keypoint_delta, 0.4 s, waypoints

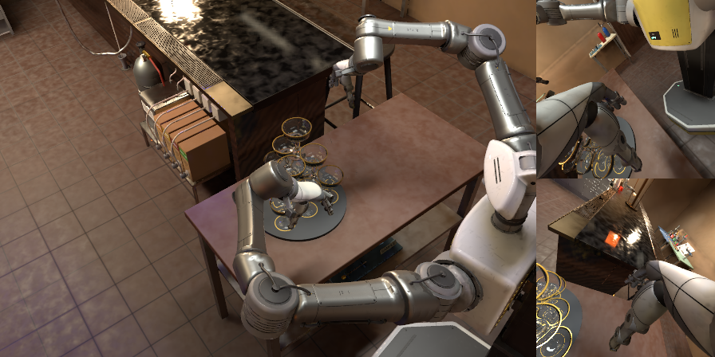R 181 972 1266, -1 100 0, -33 0 94, 104, tips 9 -9 133, 25 111 135, 7 111 135, -11 111 131. L 62 1088 863, 0 100 0, -87 0 -49, 103, tips 9 8 134, 25 -111 135, 7 -111 135, -11 -112 131. Base. Camera 1368, -4 73 68, 100 5 0

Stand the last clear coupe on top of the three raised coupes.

R541499530500500504504501495t500500500i500500500m500500500r500500500 L501500500503499503496499498t500500500i500500500m500500500r500500500 B500500500
